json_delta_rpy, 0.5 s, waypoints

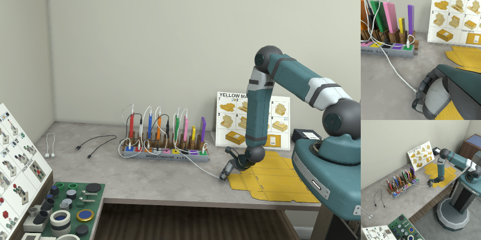R 275 -382 2, 55 1 -84, -30 -93 -21, 0, tips 18 33 107, 20 51 106, 7 43 74. Base. Camera 585 742 707, -9 -93 -37, -99 6 10

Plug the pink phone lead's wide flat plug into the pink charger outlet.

{"arm": {"position": {"x": 1.2, "y": 1.0, "z": -2.4}, "rotation": {"roll": -1.3, "pitch": 0.5, "yaw": 1.5}, "thumb": {"thumb_x": 0.0, "thumb_y": 8.7, "thumb_z": -3.3}, "index": {"index_x": 0.2, "index_y": -3.4, "index_z": -1.5}, "middle": {"middle_x": 0.0, "middle_y": 0.1, "middle_z": -4.2}}, "base": {"forward": -0.2, "left": 0.0, "turn_left": 0.0}}
